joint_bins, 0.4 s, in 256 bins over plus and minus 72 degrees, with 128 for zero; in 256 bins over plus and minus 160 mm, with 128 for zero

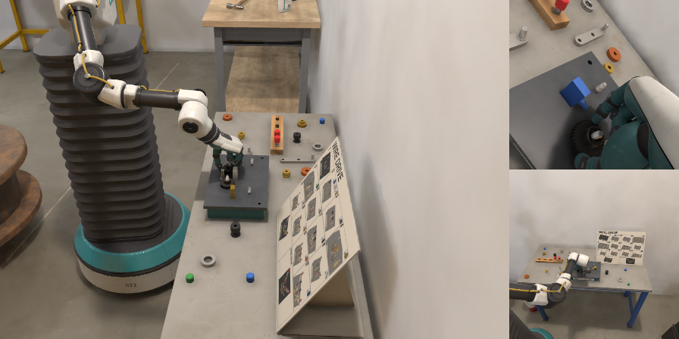R joints 7 49 76 67 -54 -32, 444 -533 875, 0 0 -100, 97 25 0, 24, tips 14 20 124, 14 72 126, 7 45 63, -10 43 55, -22 42 50. Torso joints 443. Base. Camera 408 -1742 1696, 8 82 -57, 100 -10 0

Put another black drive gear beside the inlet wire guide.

129 127 126 128 128 127 23 128 126 128 128 129 128 128 128 128 128 128 128 128 128 128 128 128 128 128
